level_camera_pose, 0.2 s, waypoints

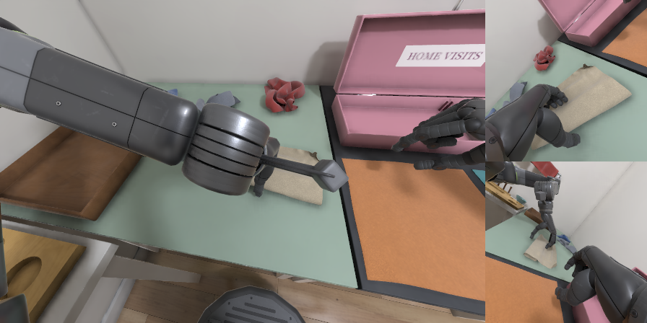R 286 243 185, -45 87 21, -78 -50 38, 25, tips 15 19 124, 15 75 125, 6 43 74, -10 40 66, -22 39 59. L 27 312 200, 1 100 0, -35 1 -94, 70, tips 15 -4 125, 21 -89 125, 4 -89 125, -13 -90 122, -28 -91 109. Base. Head 12 32. Camera 1115, -6 79 61, 100 7 0
R571561296455587521422450538025t500500500i500500500m500500500r500500500l500500500 L507578300501600500465501406070t500500500i500500500m500500500r500500500l500500500 B500500500 E500500

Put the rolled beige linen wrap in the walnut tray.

R571561296455587522422450538025m500500499l500499500 L507579300500600500465500406070i500501500m500500499l500499500
